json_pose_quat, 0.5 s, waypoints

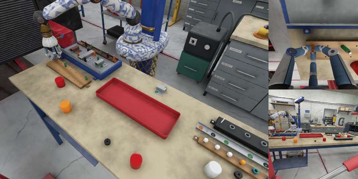R 595 -240 7, 0 0 -100, 50 86 0, 11, tips 0 -15 147, 11 6 146, -11 6 146. Base. Camera 999 683 611, -58 -39 -71, -60 80 5
{"arm": {"position": [0.595, -0.240, 0.007], "rotation": [0.002, 0.261, 0.965, 0.001], "gripper": 0.011, "thumb": [0.000, -0.015, 0.147], "index": [0.011, 0.006, 0.146], "middle": [-0.011, 0.006, 0.146]}, "base": [0.000, 0.000, 0.000]}

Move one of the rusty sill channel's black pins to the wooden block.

{"arm": {"position": [0.593, -0.240, 0.038], "gripper": 0.020, "thumb": [0.000, -0.018, 0.147], "index": [0.015, 0.009, 0.146], "middle": [-0.015, 0.009, 0.147]}}
